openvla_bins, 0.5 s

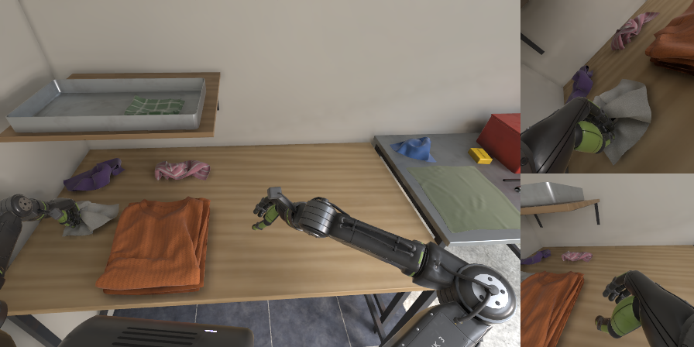R -7 123 756, -65 53 54, 11 -64 76, 36, tips 15 22 125, 21 72 125, 4 72 125, -12 73 121, -27 75 109. L -641 171 956, -2 74 67, -14 66 -74, 0, tips 15 -41 124, 21 -55 125, 4 -56 126, -12 -55 122, -28 -58 110. Base. Camera 777, 1 -76 -65

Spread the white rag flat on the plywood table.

128 128 128 128 128 128 94 128 128 128 128 128 128 128 128 128 128 128 128 128 128 128 126 131 123 128 128 128 73 128 137 128 127 120 128 128 120 128 128 120 128 129 118 127 128 128 128
